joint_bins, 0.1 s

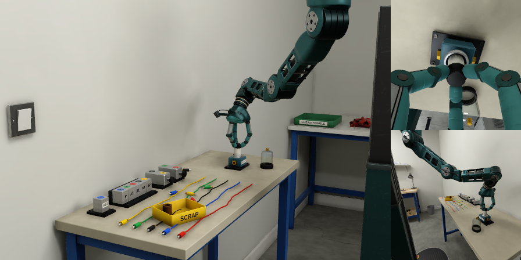R joints 49 44 48 38 -107 73, 453 -334 100, 0 0 -100, -43 -90 0, 21, tips 0 -19 152, 17 10 152, -16 9 152. Torso joints 824. Base. Camera -99 1541 519, 36 -91 -18, -93 -37 0

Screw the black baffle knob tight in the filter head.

128 128 128 128 128 128 9 128 125 130 131 130 130 125 130 130 128 128 128 128
